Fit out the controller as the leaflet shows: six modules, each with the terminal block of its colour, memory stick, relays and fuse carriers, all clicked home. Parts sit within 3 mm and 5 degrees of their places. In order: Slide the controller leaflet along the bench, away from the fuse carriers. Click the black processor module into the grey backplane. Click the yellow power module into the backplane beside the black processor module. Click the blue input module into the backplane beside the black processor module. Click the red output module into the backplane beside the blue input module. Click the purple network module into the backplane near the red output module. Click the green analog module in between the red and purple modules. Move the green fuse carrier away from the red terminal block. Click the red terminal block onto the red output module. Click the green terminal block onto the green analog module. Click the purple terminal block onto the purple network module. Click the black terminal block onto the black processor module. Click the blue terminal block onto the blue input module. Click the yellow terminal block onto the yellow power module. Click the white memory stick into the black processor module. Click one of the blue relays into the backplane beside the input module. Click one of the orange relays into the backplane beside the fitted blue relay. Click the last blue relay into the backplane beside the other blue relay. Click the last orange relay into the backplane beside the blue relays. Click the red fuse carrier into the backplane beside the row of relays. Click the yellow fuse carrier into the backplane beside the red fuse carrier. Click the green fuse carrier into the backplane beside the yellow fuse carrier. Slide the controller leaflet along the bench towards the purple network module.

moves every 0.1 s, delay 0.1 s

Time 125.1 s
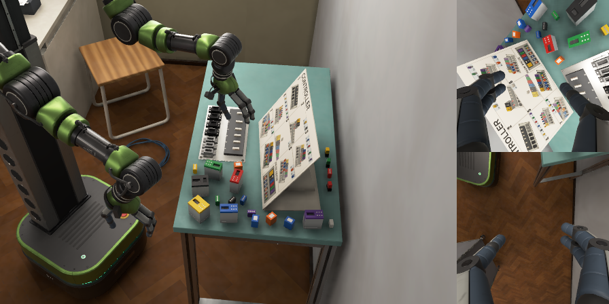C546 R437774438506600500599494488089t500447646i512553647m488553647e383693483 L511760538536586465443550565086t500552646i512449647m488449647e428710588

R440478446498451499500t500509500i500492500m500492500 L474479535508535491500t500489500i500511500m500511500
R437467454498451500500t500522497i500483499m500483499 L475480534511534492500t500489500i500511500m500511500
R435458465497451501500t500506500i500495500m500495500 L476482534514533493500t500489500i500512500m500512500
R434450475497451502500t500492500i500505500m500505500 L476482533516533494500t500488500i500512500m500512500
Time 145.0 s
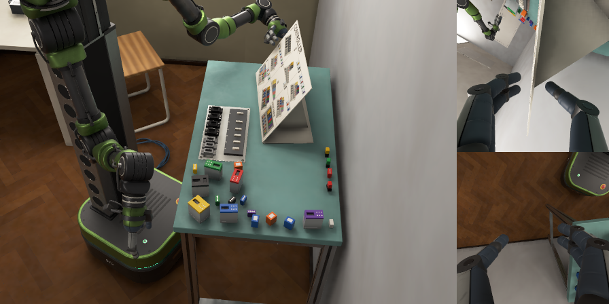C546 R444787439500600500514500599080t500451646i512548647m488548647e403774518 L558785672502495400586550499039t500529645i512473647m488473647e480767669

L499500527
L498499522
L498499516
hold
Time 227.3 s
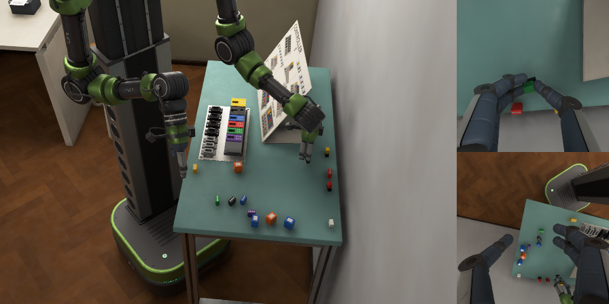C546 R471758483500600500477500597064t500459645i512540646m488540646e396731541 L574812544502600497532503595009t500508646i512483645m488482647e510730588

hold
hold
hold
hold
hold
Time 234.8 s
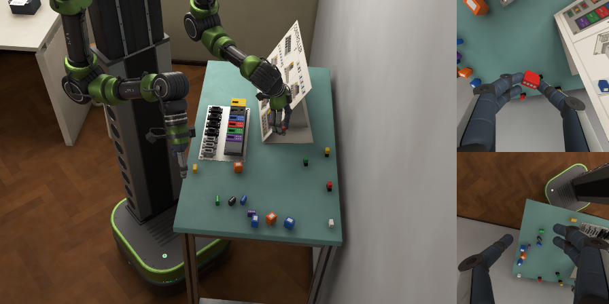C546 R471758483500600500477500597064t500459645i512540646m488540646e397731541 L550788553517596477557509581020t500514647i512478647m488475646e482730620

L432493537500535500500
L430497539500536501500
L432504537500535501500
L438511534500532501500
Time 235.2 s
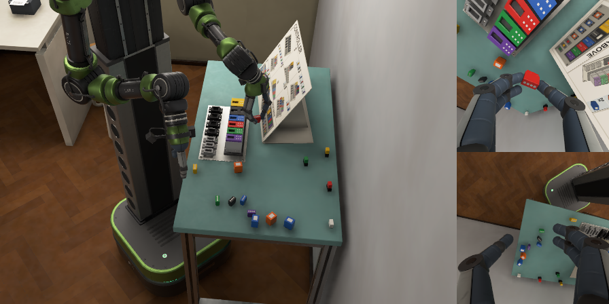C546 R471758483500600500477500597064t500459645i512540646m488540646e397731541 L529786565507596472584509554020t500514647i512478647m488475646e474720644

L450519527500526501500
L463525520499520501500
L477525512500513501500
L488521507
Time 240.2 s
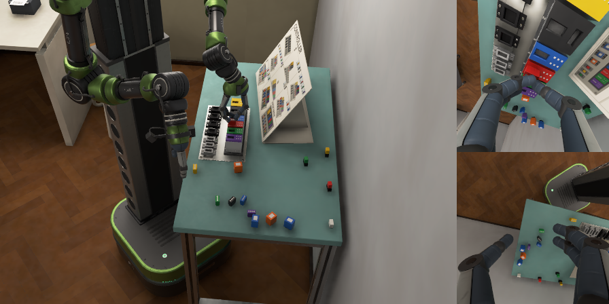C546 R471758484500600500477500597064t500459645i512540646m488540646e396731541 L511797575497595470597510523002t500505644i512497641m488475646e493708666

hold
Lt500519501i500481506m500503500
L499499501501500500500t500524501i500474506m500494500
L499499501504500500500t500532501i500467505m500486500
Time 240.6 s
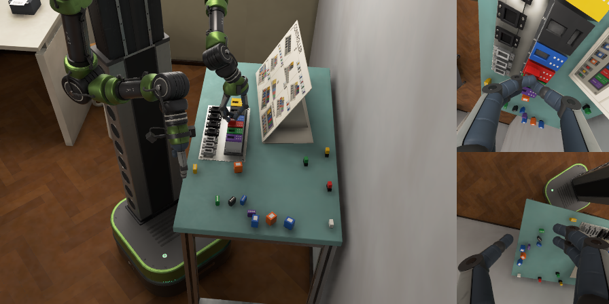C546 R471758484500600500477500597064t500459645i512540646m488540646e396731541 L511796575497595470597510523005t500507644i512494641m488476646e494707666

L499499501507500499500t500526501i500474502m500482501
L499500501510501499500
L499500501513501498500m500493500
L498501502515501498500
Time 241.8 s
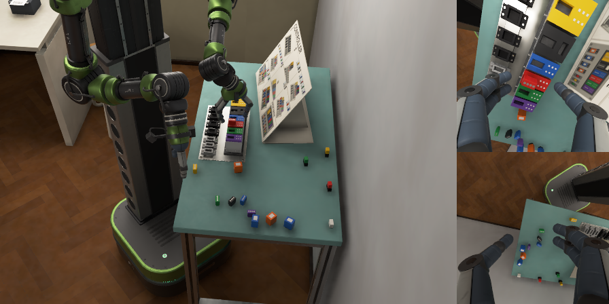C546 R471758483500600500477500597064t500459645i512540646m488540646e396731541 L510797577500600500598500522069t500544646i512458647m488457647e499716655

L499494500t500499500i500501500m500501500
L497487499500500501500t500490499i500507499m500507499
L490477497499500504500t500497500i500503500m500503500
L483473494499500508500t500491499i500507500m500508500
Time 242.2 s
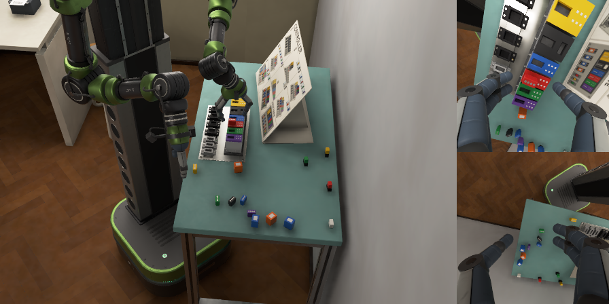C546 R471758484500600500477500597064t500459645i512540646m488540646e396731541 L510796577500600500598500522065t500541646i512460647m488459646e499716656

L478477491498500511500t500501500i500500501m500501500
L477486491498500511500i500499500
L482495493498500508500i500498500m500498500
L489499496499500505500
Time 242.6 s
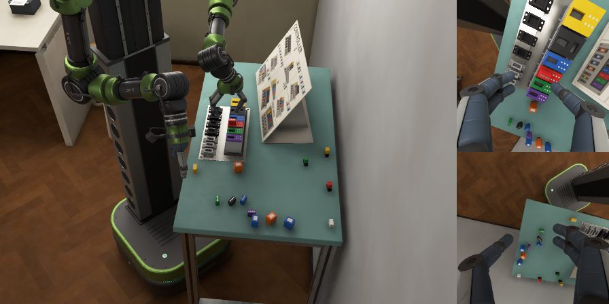C546 R471758484500600500477500597064t500459645i512540646m488540646e396731541 L503788574489599498597512522058t500538645i512462647m488463646e500716656

L495501498
hold
L499501500
hold
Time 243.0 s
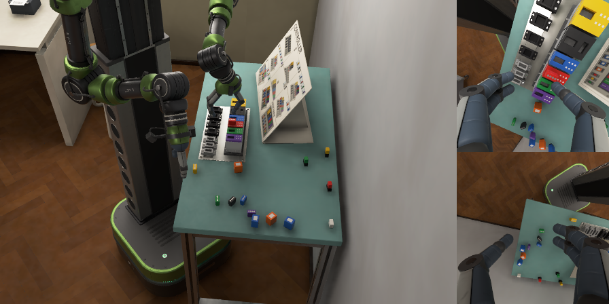C546 R471758484500600500477500597064t500459645i512540646m488540646e397731541 L501789573486599497596515522059t500539645i512462647m488462646e500716656

hold
L499508500
L499515500
L499519500
L500518500
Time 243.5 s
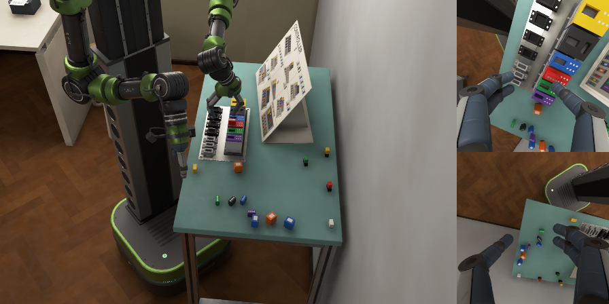C546 R471758484500600500477500597064t500459645i512540646m488540646e396731541 L501792573486599497596515522059t500539645i512462647m488462646e500716655

L500516500
L500514500
L499512500
L499513501
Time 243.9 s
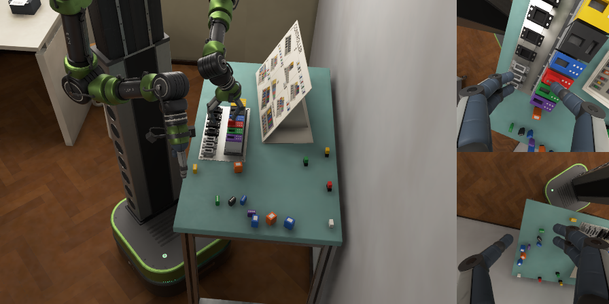C546 R471758484500600500477500597064t500459645i512540646m488540646e397731541 L501796573486599497597514522057t500537645i512462647m488462646e500717654

L499514501t500503501
L499515501t500504502
Lt500504502
L497513500499500504500t500504503
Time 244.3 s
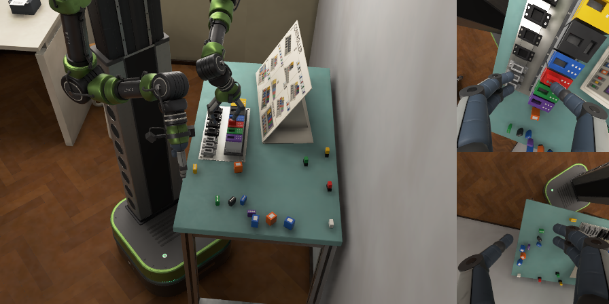C546 R471758484500600500477500597064t500459645i512540646m488540646e396731541 L502797573489599497597511522058t500537644i512462647m488462646e501717653

L497509500t500505503
L497503500
L498497501t500505503
L498491501t500505503
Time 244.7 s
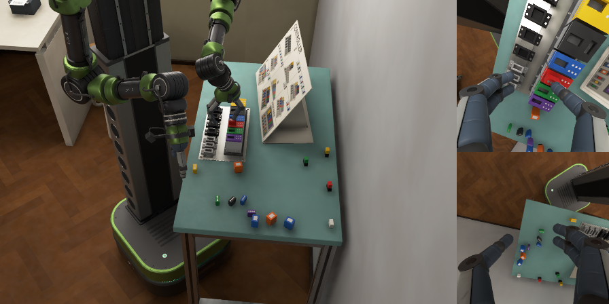C546 R471758484500600500477500597064t500459645i512540646m488540646e396731541 L501796573489599497597511522059t500538645i512462647m488462646e502717653

L499484501
L499479500
L499480501t500498499
L498485501t500497498
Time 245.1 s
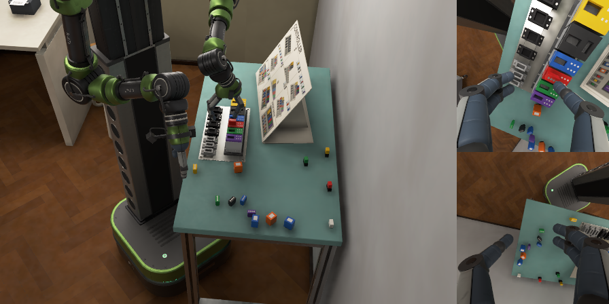C546 R471758483500600500477500597064t500459645i512540646m488540646e397732541 L501792573486599496596515522063t500543648i512462647m488462646e500716655

Lt500497498
hold
L500499499
hold
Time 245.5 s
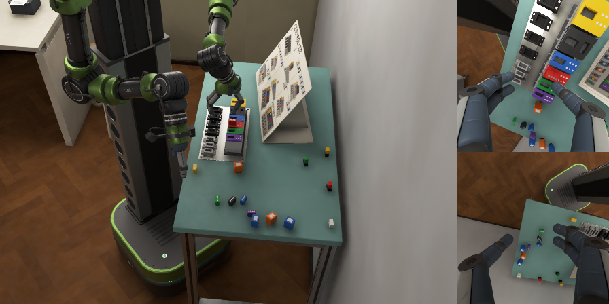C546 R471758484500600500477500597064t500459645i512540646m488540646e397731541 L501789574485599496596515522060t500539645i512462647m488462646e500716656

hold
hold
L499498498500501500500t500495500i500505500m500505500
L499497494500504500500
L498497481500511499500t500495500i500505500m500505500
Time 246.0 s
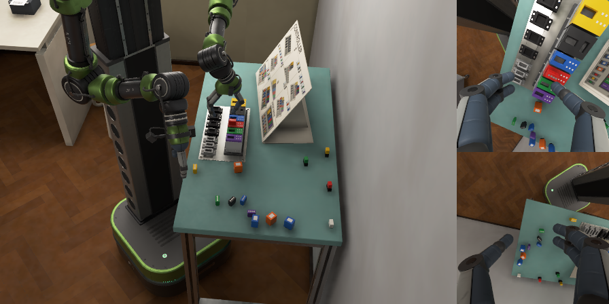C546 R471758484500600500477500597064t500459645i512540646m488540646e397731541 L501789573485599497596515522056t500537645i512464647m488464646e500716656

L497498465500520498500t500492499i500506499m500506499
L495501444499531497500t500498500i500502500m500501500
L494504427498540496500
L493507417497545496500i500499500
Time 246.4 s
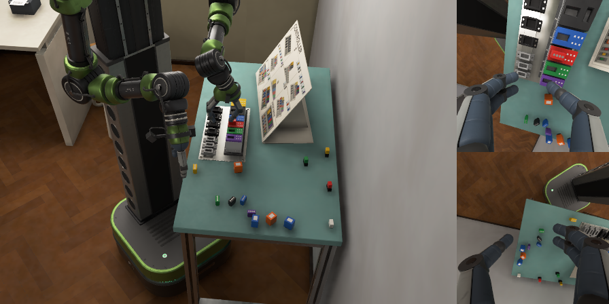C546 R471758484500600500477500597064t500459645i512540646m488540646e397731541 L500788561487599500599513498045t500531645i512469647m488469646e500720649

L493510413496548496500
L493513413496548496500t500501500
L493517414495548497500
L493521415494548498500
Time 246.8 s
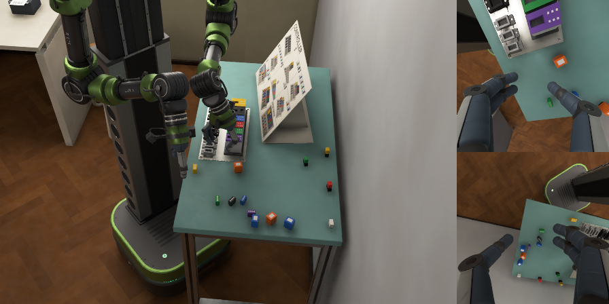C546 R471758483500600500477500597064t500459645i512540646m488540646e397731541 L498792533491600503584509447047t500533645i512468647m488468646e498729629

L494526418494546498500
L495532426494541499500
L496536439495534499500
L497532460496523500500
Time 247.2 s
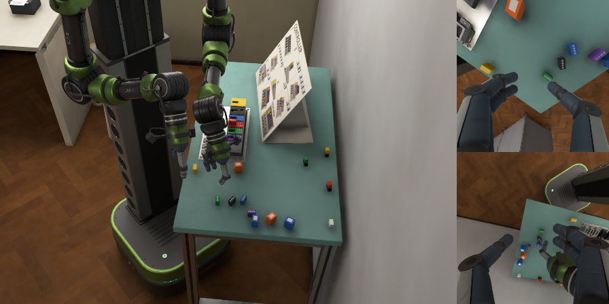C546 R471758483500600500477500597064t500459645i512540646m488540646e396731541 L496801507494600502548504412048t500533645i512468647m488468646e495732609

L498524479497513500500
L499514493
L499508499
hold
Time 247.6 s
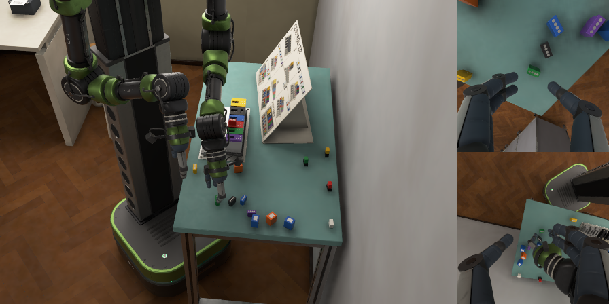C546 R471758483500600500477500597064t500459645i512540646m488540646e396731541 L495809498495600500534502406048t500533645i512468647m488468646e495732599

hold
hold
hold
hold
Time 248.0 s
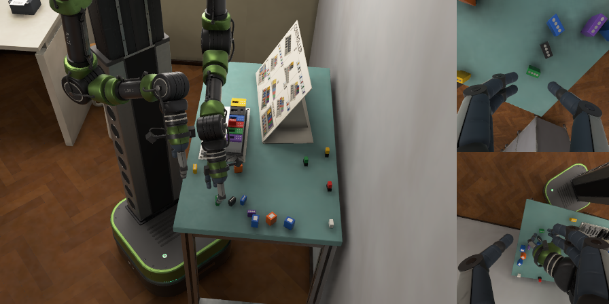C546 R471758483500600500477500597064t500459645i512540646m488540646e396731541 L495809498494600500534502406048t500533645i512468647m488468646e495732599

hold
hold
L500500502
hold
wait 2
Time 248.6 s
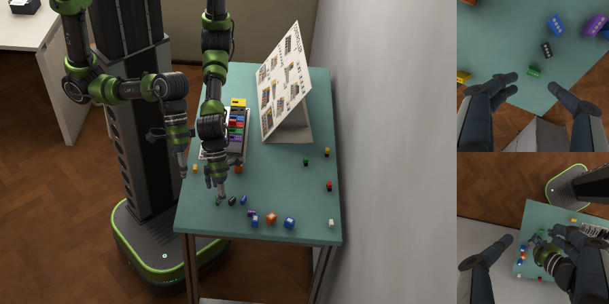C546 R471758483500600500477500597064t500459645i512540646m488540646e396731541 L495809499494600500534502406048t500533645i512468647m488468646e495732599

L499499501
hold
L499502501t500495500i500505500m500505500
L500509501
L500516501500501501500t500495500i500505500m500505500
L500521501t500499500i500501500m500501500
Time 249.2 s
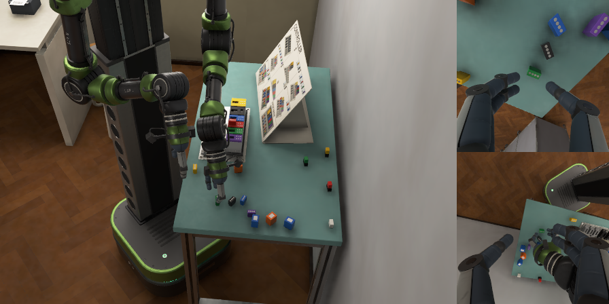C546 R471758483500600500477500597064t500459645i512540646m488540646e396731541 L495811499494600500534502406040t500529645i512472647m488472646e495732599

L500521501t500493498i500506499m500505499
L500518501t500498500i500502500m500502500
L500511501t500493499i500505499m500505499
L499506501t500502501i500500501m500499501
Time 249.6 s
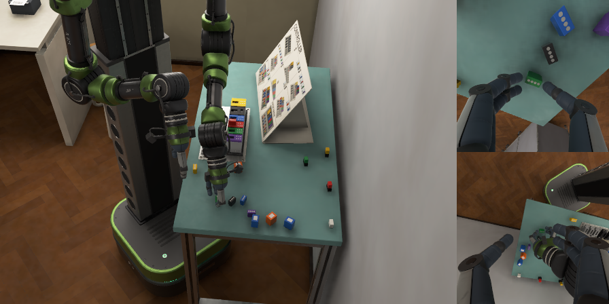C546 R471758483500600500477500597064t500459645i512540646m488540646e396731541 L495818499493600500533502406032t500525645i512476646m488475646e495732597

Lt500502501m500499501
hold
Li500499500
hold
Lt500491500i500508500
Lt500483498i500516496
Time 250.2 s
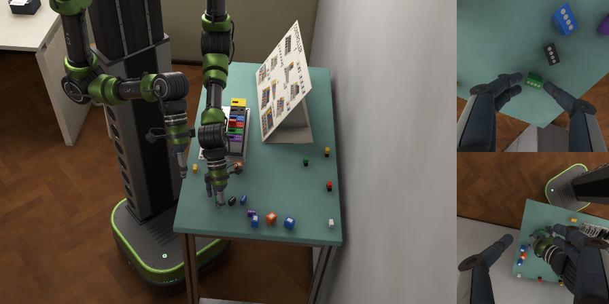C546 R471758483500600500477500597064t500459645i512540646m488540646e396731541 L495819499493600500533502406034t500526646i512475647m488475647e495732596

L500499501t500483498i500516496
Lt500482496i500517494
Lt500481494i500518493
hold
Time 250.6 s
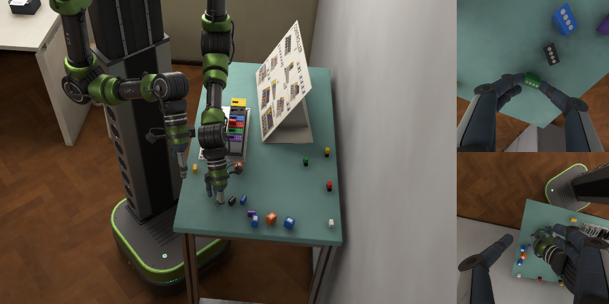C546 R471758483500600500477500597064t500459645i512540646m488540646e396731541 L495819499493600500533502406021t500516646i512480647m488475647e495732596

Li500521492
hold
Lt500485495
hold
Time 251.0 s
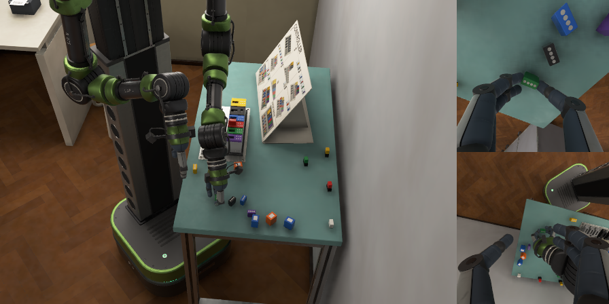C546 R471758483500600500477500597064t500459645i512540646m488540646e396731541 L495819499493600500533502406020t500513646i512478647m488475647e495732596

hold
hold
L500493501
L500485504500498500500
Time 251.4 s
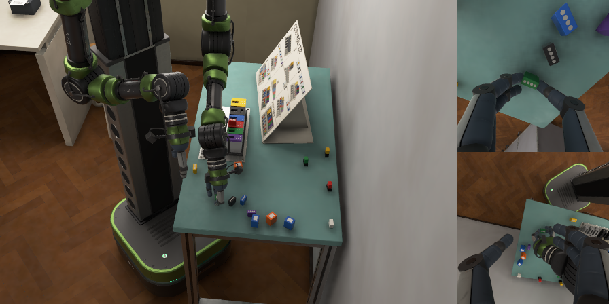C546 R471758483500600500477500597064t500459645i512540646m488540646e396731541 L495819499493600500533502406020t500513647i512478647m488475647e495732596

L503471516500490500500
L506461532500481500500
L510457551500469500500
L513459566500459500500
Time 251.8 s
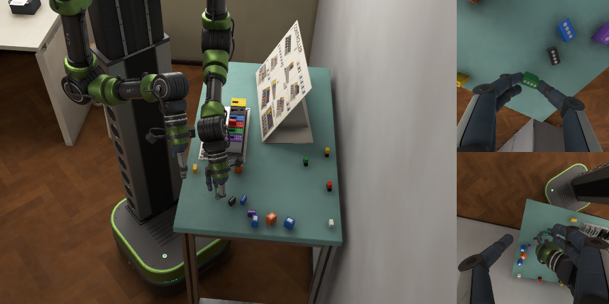C546 R471758483500600500477500597064t500459645i512540646m488540646e396731541 L496811502493600499541502409020t500513647i512478647m488475647e495732602

L515464576501453500500
L517470579501450500500
L517476579501450500500
L517481579501449500500
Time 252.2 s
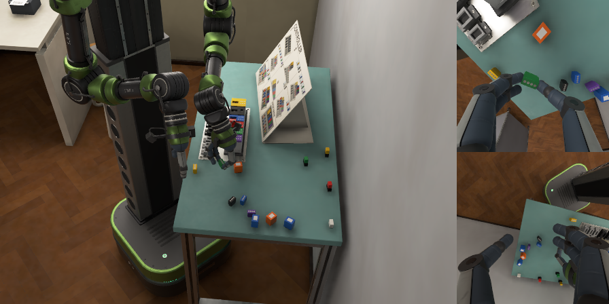C546 R471758484500600500477500597064t500459645i512540646m488540646e396731541 L501799525494600496578503438020t500513647i512478647m488475647e496730623

L516486580501450500500
L516491578501450500500
L514498570501456500500
L512504558501463500500
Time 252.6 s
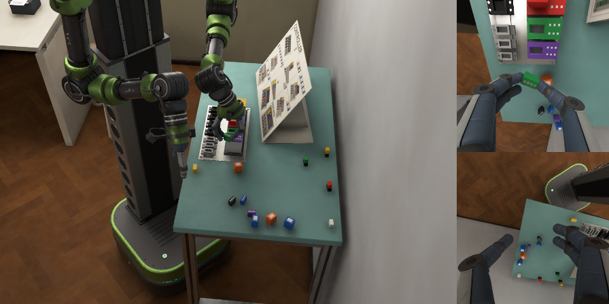C546 R471758483500600500477500597064t500459645i512540646m488540646e397731541 L506794550496600493599504489020t500513647i512478647m488475647e498724641

L508508539501475500500
L504509522
L501507509501494500500
hold
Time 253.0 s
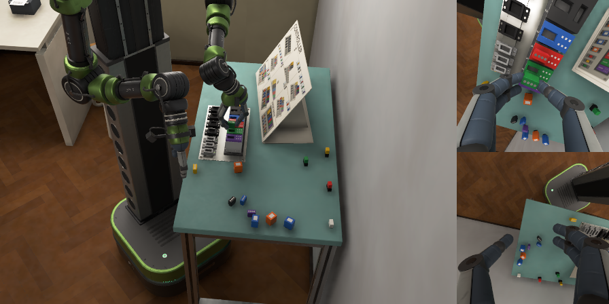C546 R471758484500600500477500597064t500459645i512540646m488540646e397731541 L510795565498600492597504523020t500513647i512478647m488475647e496720649

hold
hold
L500500501
hold
hold
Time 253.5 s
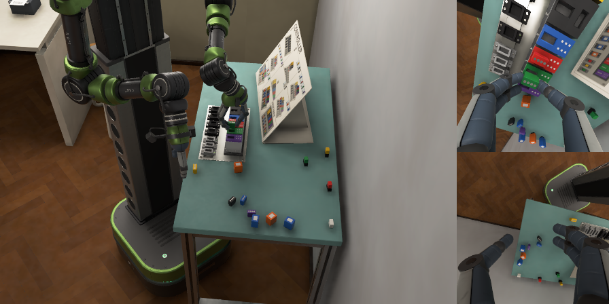C546 R471758483500600500477500597064t500459645i512540646m488540646e397731541 L510796566498600493597504525020t500513647i512478647m488475647e496720649

hold
hold
hold
L499500499
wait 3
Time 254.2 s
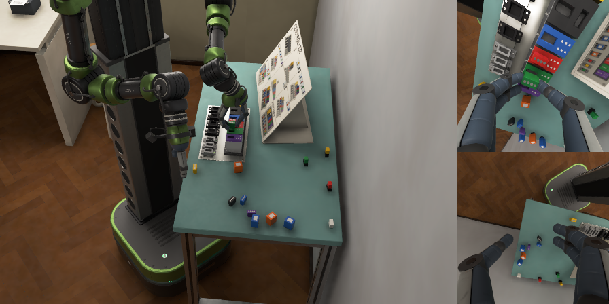C546 R471758484500600500477500597064t500459645i512540646m488540646e396731541 L510797566498600493597504525020t500513647i512478647m488475647e496720649

L500502499500500499500
L500505499
L500507499
L499508500
L499508500
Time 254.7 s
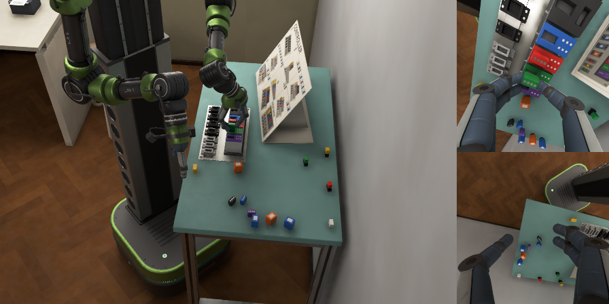C546 R471758483500600500477500597064t500459645i512540646m488540646e396731541 L510798566499600493597503525020t500513647i512478647m488475647e497720648

L499509500
L499510500
L499510500
L499510500
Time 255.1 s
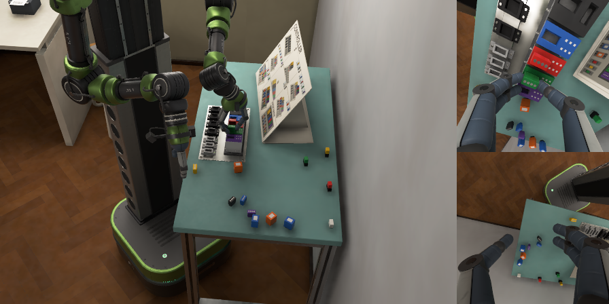C546 R471758484500600500477500597064t500459645i512540646m488540646e397731541 L510801566499600493597503525020t500513647i512478647m488475647e497721648

L499511500
L500511501
L499509500
L499505500500500500500
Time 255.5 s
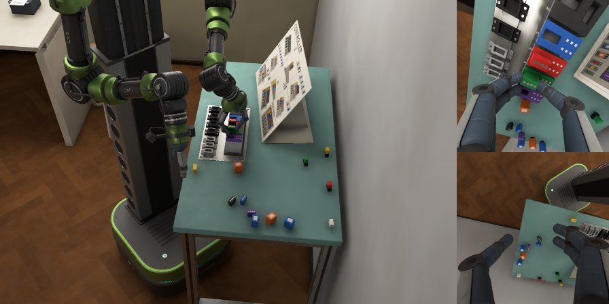C546 R471758484500600500477500597064t500459645i512540646m488540646e396731541 L510802566499600493597503525019t500512646i512478647m488475647e497721647

L499501500
L499498500
L499496500
hold
